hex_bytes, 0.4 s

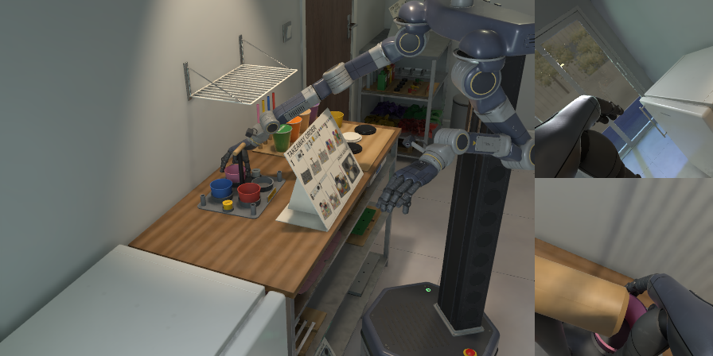R -169 955 1800, -16 94 -30, -89 0 45, 96, tips 15 -10 123, 24 104 125, 6 104 125, -10 41 66, -21 39 60. L 285 722 1133, -39 87 -32, 67 50 55, 96, tips 15 12 123, 21 -106 124, 4 -106 125, -13 -107 122, -28 -104 102. Base. Camera 1009, -2 48 88, 100 5 0

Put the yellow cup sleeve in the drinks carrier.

8187FB714800800800000800800800800800800800800800800800800800800800800800800800800800000800800800800800800800800800800800800800800800800800800
